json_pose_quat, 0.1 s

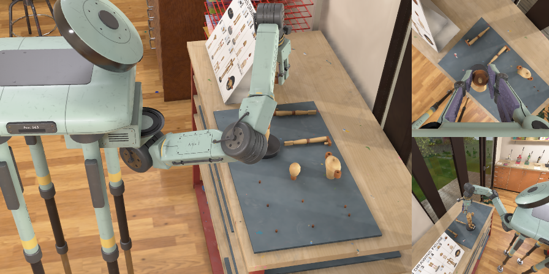R 636 170 297, 19 23 -95, 78 -63 0, 31. Base. Camera 348 -1246 1293, 4 75 -66, 100 -5 1
{"arm": {"position": [0.636, 0.170, 0.297], "rotation": [0.065, -0.891, -0.428, -0.140], "gripper": 0.031}, "base": [0.000, 0.000, 0.000]}

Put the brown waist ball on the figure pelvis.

{"arm": {"position": [0.618, 0.156, 0.302], "rotation": [0.063, -0.902, -0.403, -0.138], "gripper": 0.020}}
